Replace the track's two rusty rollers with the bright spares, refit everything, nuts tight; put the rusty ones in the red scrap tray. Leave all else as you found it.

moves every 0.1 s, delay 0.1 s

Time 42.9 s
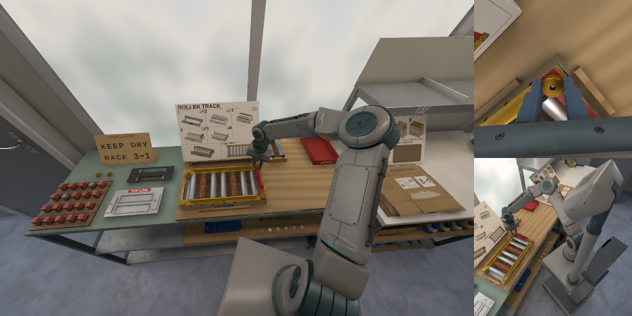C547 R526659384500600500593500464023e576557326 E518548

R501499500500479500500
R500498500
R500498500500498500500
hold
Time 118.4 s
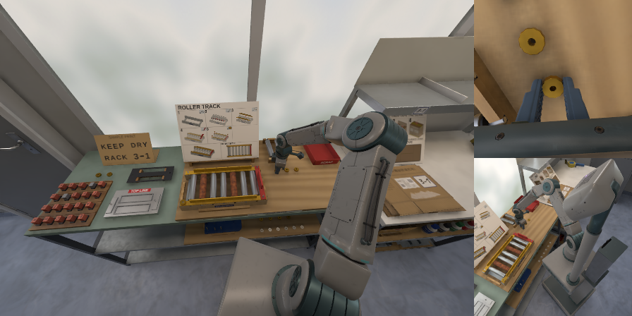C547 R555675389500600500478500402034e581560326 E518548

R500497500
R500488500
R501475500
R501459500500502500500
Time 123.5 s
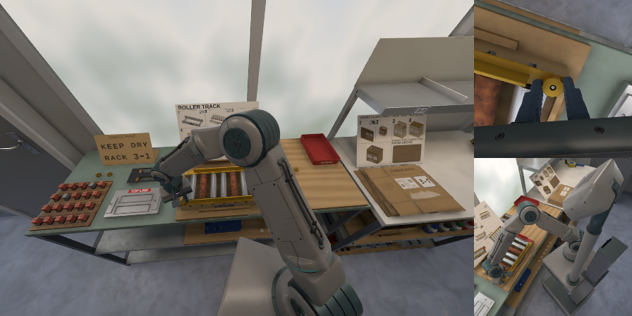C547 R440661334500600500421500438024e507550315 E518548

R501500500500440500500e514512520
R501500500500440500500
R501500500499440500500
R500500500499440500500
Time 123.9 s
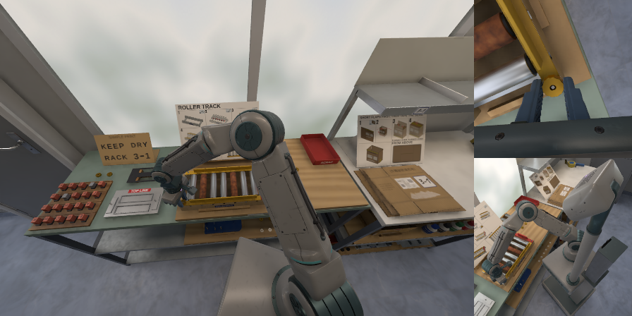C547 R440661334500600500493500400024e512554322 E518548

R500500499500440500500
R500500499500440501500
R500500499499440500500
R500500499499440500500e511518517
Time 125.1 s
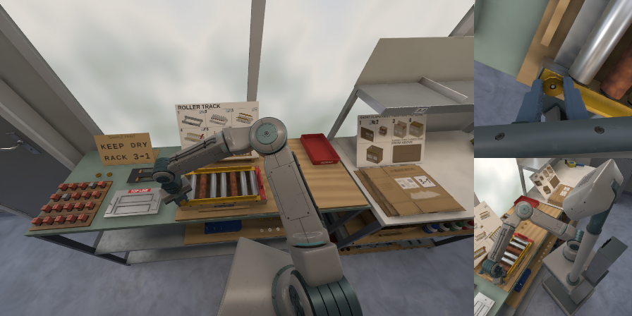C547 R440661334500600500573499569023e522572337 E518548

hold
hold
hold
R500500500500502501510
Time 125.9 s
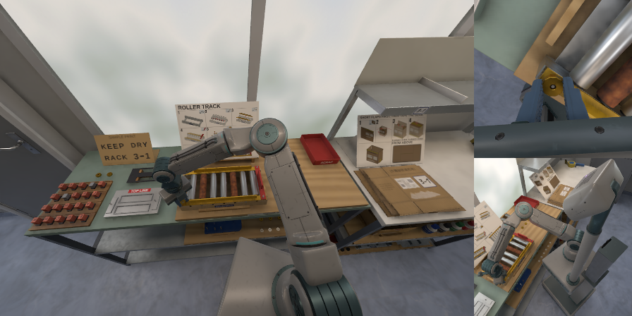C547 R440661334500600500578500562028e522572337 E518548

R500500500501553500500
R500500500501559500500e493484489
R500500500500560500500
R501500500500560500500
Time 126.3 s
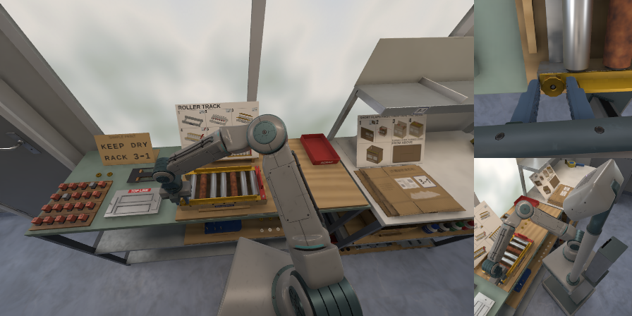C547 R440661334500600500600500490031e520565333 E518548

R500499500500560500500
R500499499500561500500
R500500500500561500500e491486486
R501500501500560499500
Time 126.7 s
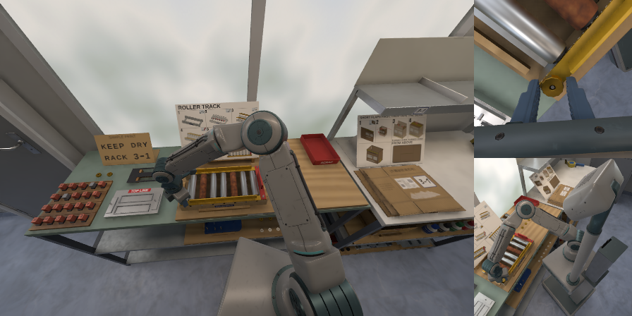C547 R440661334500600500559500419031e516558327 E518548

R501500500500560499500
R500499500500560500500
R500499499500560500500
R501499501500560500500e490489485
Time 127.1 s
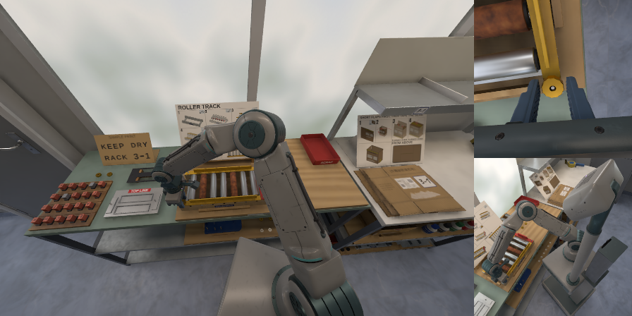C547 R440661334500600500480500402031e511553320 E518548

R500500501500560500500
R500500500500560500500
R500500499500560500500
R500500499500560499500
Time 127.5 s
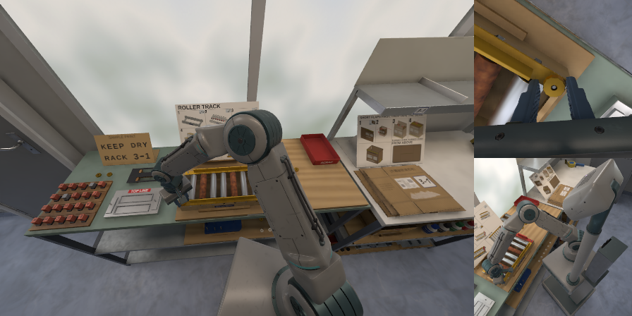C547 R440661334500600500414500449031e506549313 E518548

R501500500500560499500
R500499501500560500500e489494484
R500499500501560500500
R501499500501560500500
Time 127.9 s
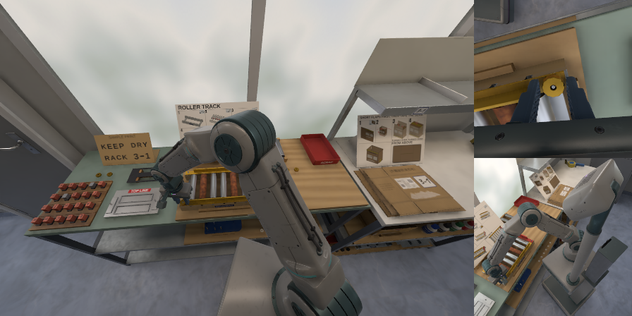C547 R440661334500600500404500530031e501546307 E518548

R500500500500560500500
R500500500500560500500e490497486
R500500500500559500500
R501500500501550500500
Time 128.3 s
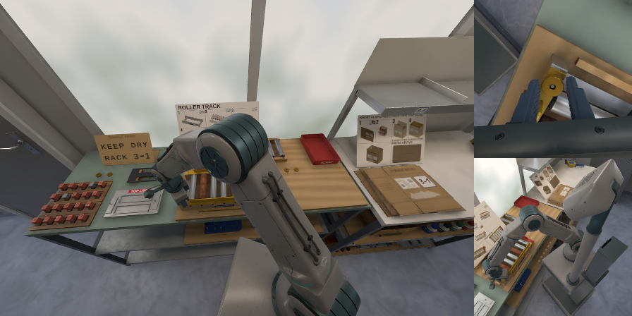C547 R440661334500600500448500586031e498545302 E518548

R500500500501537500488
R500500500500519500500
R500500500500504500500
R500500501500487500500
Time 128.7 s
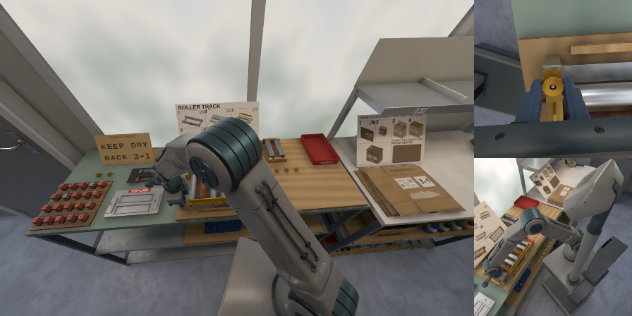C547 R440661334500600500489500599024e495545297 E518548

R500500501500472500500
R500500501500457500500
R500500500500446500500
R500500500500441500500
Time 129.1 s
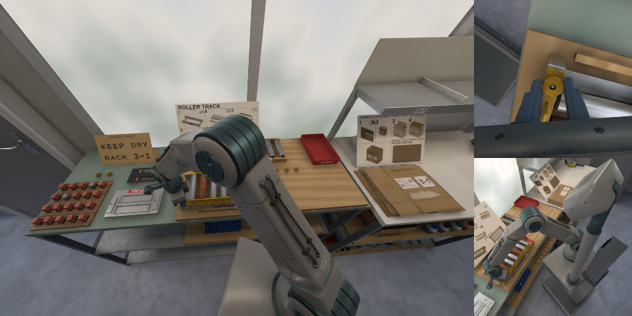C547 R440661334500600500441500581024e497545301 E518548

R500500500499440500500
R500500500499440500500e515505520
R501500499499439500500
R501500499500439500500
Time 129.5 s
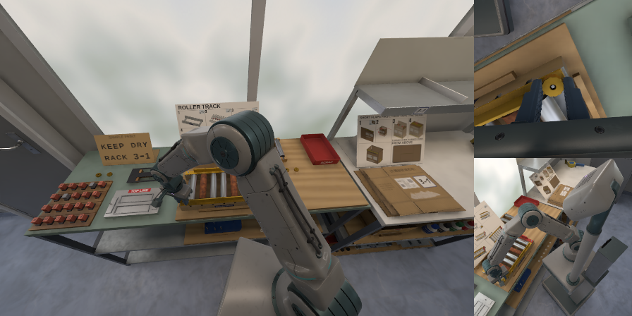C547 R440661334500600500400500510024e503547308 E518548

R501500499500440500500
R501500499499440500500
R501500499499440500500
R502500499499440500500e514511520
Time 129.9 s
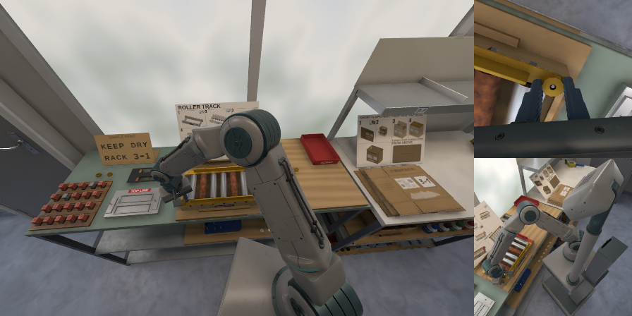C547 R440661334500600500419500441024e506549313 E518548

R502500499500440500500
R502500499500440500500
R501500500500440500500
R500500500500440500500
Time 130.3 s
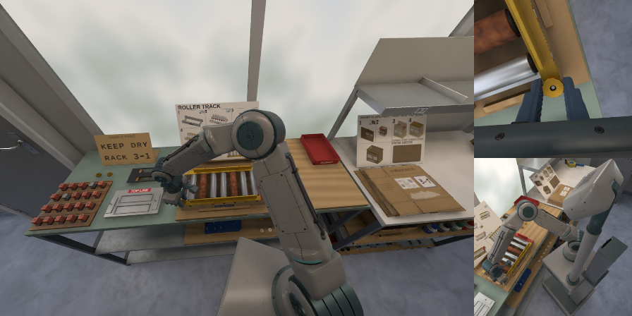C547 R440661334500600500500500400023e513554322 E518548

R500500500500439500500e512516519
R500500499500439500500
R500500499499440500500
R500500499499440500500
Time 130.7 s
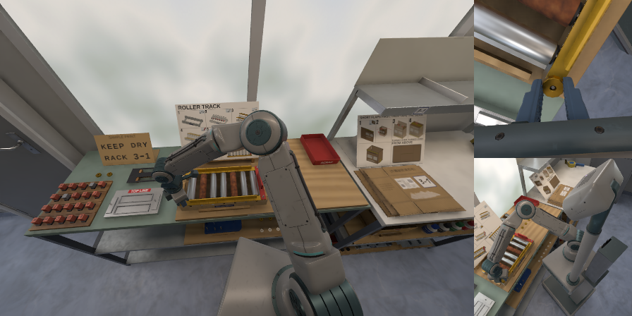C547 R440661334500600500574500433023e517560328 E518548

R501500499499440500500
R501500499500440500500e510519515
R501500499500440500500
R501500499499439500500
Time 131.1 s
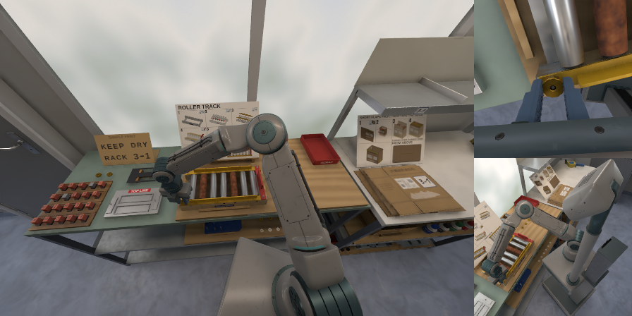C547 R440661334500600501600500510023e521567334 E518548

R501500499499441500500
R501500499499450500500
R501500499499462500500
R501500499499479500500
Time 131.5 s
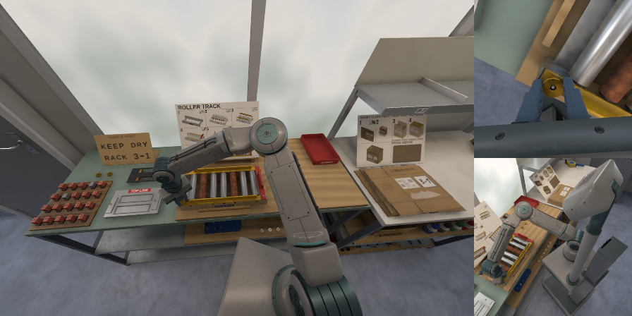C547 R440661334500600500573499568023e522571337 E518548

R501500499499492500500
hold
hold
R501500499500502500510
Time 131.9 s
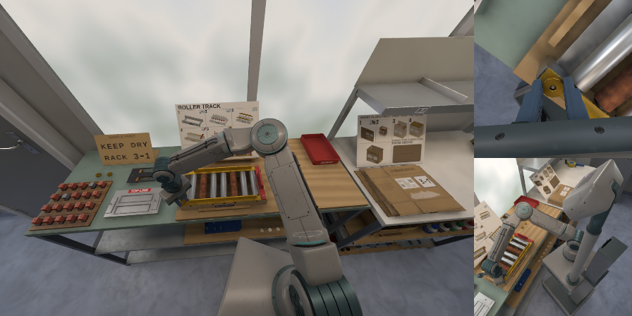C547 R440661334500600500564500577023e522573338 E518548

R501500499500505500508e501502501
R501500499500515500500
R500500500499528500500
R500500500500543500500
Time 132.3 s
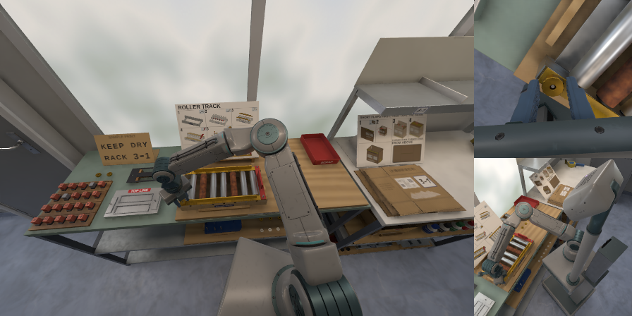C547 R440661334500600500578500563031e522572337 E518548

R500500499500553500500
R500500500500559500500e494484490
R500500500500560500500
R501500500500560500500
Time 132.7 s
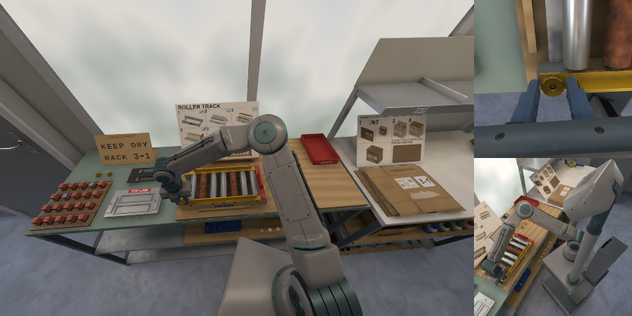C547 R440661334500600500600500490031e520566333 E518548

R500499499500560499500e491484486
R500499500500561499500
R500500500500561500500
R500500501501560500500
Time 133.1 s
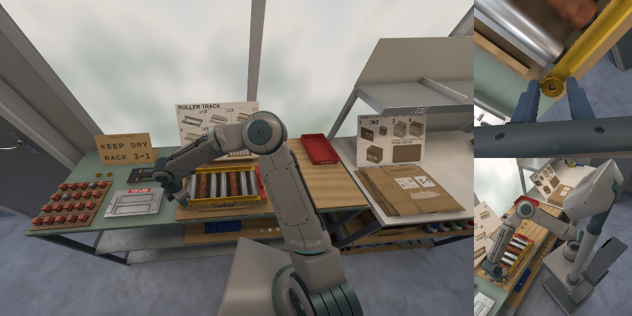C547 R440661334500600500567500426031e517561329 E518548

R501499500500560500500e490487485
R500499500500560500500
R501500500500560500500
R500500500500560499500
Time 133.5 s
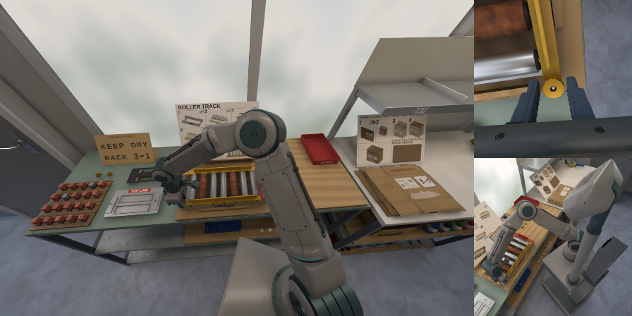C547 R440661334500600500490500400031e513554322 E518548

R500500500500560499500e489490485
R500500500500560500500
R501499500500560500500
R501499499500560500500
